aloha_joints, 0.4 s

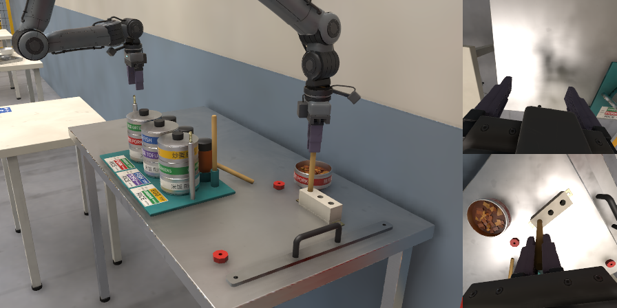R joints 77 57 -115 64 -55 8 -53, 476 -542 173, -1 0 -100, -45 -90 1, 14. L joints -29 -5 10 128 4 -99 -15, 257 296 180, 0 0 -100, 0 -100 0, 94. Torso joints 681. Base. Camera -196 -1390 583, 42 82 -38, 89 -46 0
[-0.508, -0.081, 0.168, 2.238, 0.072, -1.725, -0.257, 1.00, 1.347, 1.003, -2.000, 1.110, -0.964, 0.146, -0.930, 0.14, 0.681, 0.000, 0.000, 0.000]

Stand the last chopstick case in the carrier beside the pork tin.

[-0.507, -0.081, 0.167, 2.238, 0.072, -1.725, -0.256, 1.00, 1.384, 1.030, -1.993, 1.149, -1.002, 0.133, -0.930, 0.00, 0.681, 0.000, 0.000, 0.000]
